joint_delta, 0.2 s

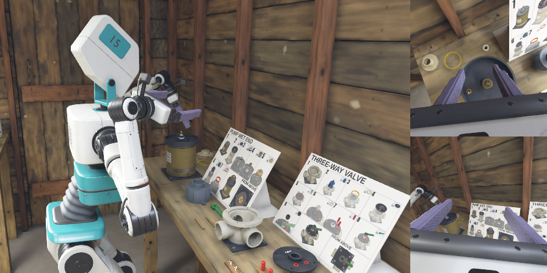R joints 7 63 88 130 -55 92 33, 249 -337 462, 82 56 -7, 51 -79 -33, 128. L joints 97 56 -64 110 -91 95 34, 501 232 257, 44 -16 -88, -35 -94 0, 68. Torso joints 283. Base. Camera -159 -1420 656, 40 88 -25, 91 -41 2

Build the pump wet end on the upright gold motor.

L502461487396454494471500 B500500500
